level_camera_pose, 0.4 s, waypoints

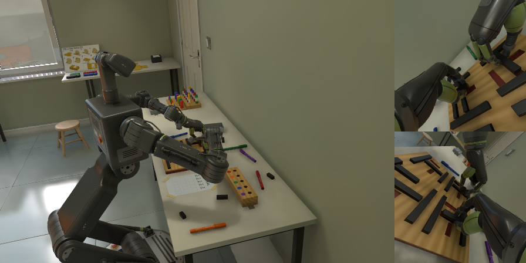R -2 788 1450, 4 97 23, -21 -22 95, 10, tips 15 33 124, 24 57 126, 7 58 125, -10 43 56, -22 42 51. L -41 772 1569, 16 97 17, -97 19 -17, 10, tips 15 -33 124, 24 -58 125, 7 -58 125, -10 -42 56, -22 -42 51. Base. Camera 832, -3 42 91, 100 7 0
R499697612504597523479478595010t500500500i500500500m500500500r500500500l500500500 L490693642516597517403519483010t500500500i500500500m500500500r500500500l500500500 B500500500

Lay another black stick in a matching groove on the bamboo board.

R498698612501597523479478595000t504519494i498491497m499493497 L490693642516597517403519483000t502484494i499507497m499508496
